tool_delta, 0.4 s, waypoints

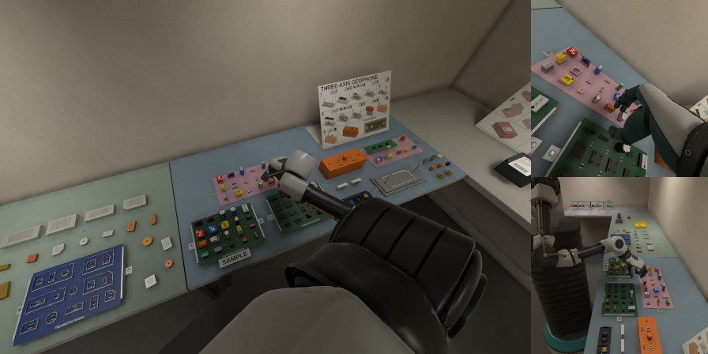R 42 632 486, -2 100 3, -39 -3 92, 36, tips 15 22 124, 24 72 126, 7 72 126, -10 40 64, -21 39 59. Base. Head -41 52. Camera 737, 0 78 62, 100 0 0

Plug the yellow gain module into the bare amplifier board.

R626553538501499505499t500500500i500500500m500500500r500500502l501500500 B500500500
